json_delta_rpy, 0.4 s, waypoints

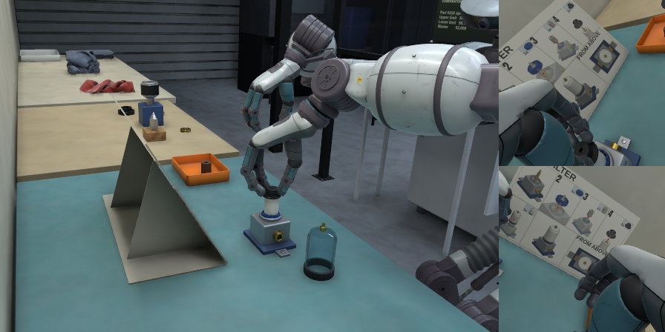R 734 -78 995, 1 0 -100, 99 17 1, 47, tips 22 25 153, 34 92 155, 9 91 155. L 773 184 931, 1 1 -100, -94 33 0, 19, tips 20 -39 153, 34 -75 155, 8 -81 155. Camera 966 1044 1293, -15 -93 -34, -99 15 4

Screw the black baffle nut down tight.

{"right": {"position": {"x": -0.2, "y": -0.2, "z": 0.0}, "grip": 0.40, "thumb": {"thumb_x": 0.1, "thumb_y": -0.2, "thumb_z": 0.0}, "middle": {"middle_x": 0.0, "middle_y": -0.1, "middle_z": 0.0}}, "left": {"position": {"x": -1.2, "y": 0.8, "z": -0.1}, "rotation": {"roll": -0.6, "pitch": 0.2, "yaw": -33.1}, "grip": 0.03, "thumb": {"thumb_x": 3.1, "thumb_y": -19.1, "thumb_z": -5.6}, "index": {"index_x": -2.2, "index_y": 11.3, "index_z": -3.9}, "middle": {"middle_x": -0.1, "middle_y": 11.7, "middle_z": -4.5}}}
